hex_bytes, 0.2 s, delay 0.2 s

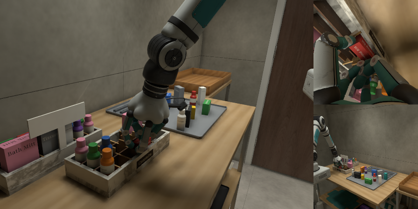R -35 288 525, -23 97 12, -46 0 -89, 45, tips 0 -46 146, -20 7 93, 14 21 146, -11 16 148, 14 5 120. Base. Camera 354, 1 32 95, 100 -5 0

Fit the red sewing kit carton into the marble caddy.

7E57F27EA80080C81FCF88007CB8128008008008008008007F581F80A800800800800800800
